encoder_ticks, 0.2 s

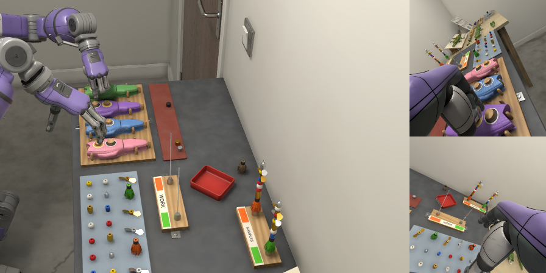R joints 129 59 -61 107 -103 98 -137, 521 -254 302, 0 0 -100, 100 0 0, 96, tips 15 -12 123, 21 106 124, 4 106 125, -13 107 122. L joints 55 56 -16 122 84 -71 -19, 455 175 81, 10 -14 -99, -50 85 -17, 0, tips 21 -44 80, 17 -47 124, 6 -43 75, -10 -40 66. Torso joints 379. Base. Camera 828 -1165 1088, -2 76 -65, 100 7 6
3512,2714,1356,3262,880,3165,495,96,15,-12,123,21,106,124,4,106,125,-13,107,122,2674,2685,1865,3441,3000,1236,1830,0,21,-44,80,17,-47,124,6,-43,75,-10,-40,66,379,0,0,2048

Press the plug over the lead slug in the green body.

3513,2714,1356,3263,879,3166,496,96,15,-12,123,21,106,124,4,106,125,-13,107,122,2637,2728,1910,3396,3105,1219,1700,0,21,-44,80,17,-47,125,6,-43,75,-10,-40,66,379,0,0,2048
